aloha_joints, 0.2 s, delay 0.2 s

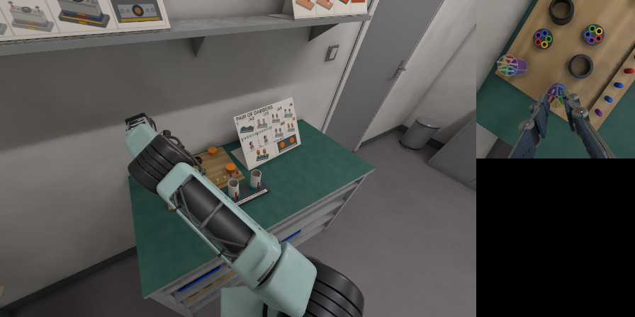R joints -52 66 -31 49 23 63 48, 596 419 121, 17 -4 -99, -30 -95 -2, 24. Torso joints 395. Base. Camera 3 129 736, 72 -5 -69, -7 -100 0
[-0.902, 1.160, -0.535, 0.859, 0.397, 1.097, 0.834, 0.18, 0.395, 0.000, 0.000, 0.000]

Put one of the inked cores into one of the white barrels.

[-0.853, 0.879, -0.421, 1.261, 0.324, 0.905, 0.275, 0.14, 0.395, 0.000, 0.000, 0.000]
